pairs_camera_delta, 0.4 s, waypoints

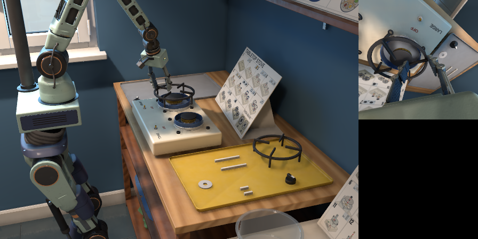R -78 -154 1859, 17 71 69, -88 -21 43, 60. Base. Camera 1667, -1 -90 -44

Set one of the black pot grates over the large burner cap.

position x=+0 y=+7 z=+3 rotation rx=-0.2 ry=+0.5 rz=-1.0 grip=-10
